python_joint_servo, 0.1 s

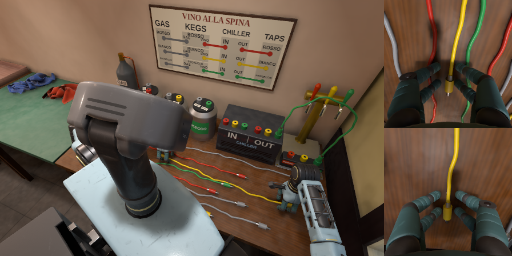R joints 44 38 -49 89 55 -96 9, 503 -227 15, 0 0 -100, 89 46 0, 25, tips 19 -20 131, 19 21 131, -19 21 131, -19 -20 131. L joints 3 67 -22 123 60 -89 62, 355 312 15, -1 0 -100, -92 -39 0, 25, tips 19 21 131, 19 -21 131, -19 -21 131, -19 20 131. Torso joints 688. Base. Camera -13 -181 806, 53 47 -70, 66 -75 -1
right.servo_j([0.760, 0.662, -0.860, 1.549, 0.956, -1.671, 0.149])
right.gripper.move(0.025)
right.move_thumb(0.019, -0.020, 0.131)
right.move_index(0.019, 0.021, 0.131)
right.move_middle(-0.019, 0.021, 0.131)
right.move_ring(-0.019, -0.020, 0.131)
left.servo_j([0.056, 1.163, -0.389, 2.154, 1.055, -1.546, 1.088])
left.gripper.move(0.025)
left.move_thumb(0.019, 0.021, 0.131)
left.move_index(0.019, -0.021, 0.131)
left.move_middle(-0.019, -0.021, 0.131)
left.move_ring(-0.019, 0.020, 0.131)
torso.move(0.688)
base.move(0.000, 0.000, 0.000)

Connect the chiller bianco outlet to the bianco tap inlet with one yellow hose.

right.servo_j([0.763, 0.657, -0.858, 1.544, 0.954, -1.674, 0.164])
right.gripper.move(0.016)
right.move_thumb(0.019, -0.014, 0.131)
right.move_index(0.019, 0.011, 0.131)
right.move_middle(-0.019, 0.016, 0.131)
right.move_ring(-0.019, -0.014, 0.131)
left.servo_j([0.052, 1.169, -0.387, 2.152, 1.060, -1.531, 1.059])
left.gripper.move(0.017)
left.move_thumb(0.019, 0.016, 0.131)
left.move_index(0.019, -0.011, 0.131)
left.move_middle(-0.019, -0.010, 0.131)
left.move_ring(-0.019, 0.015, 0.131)
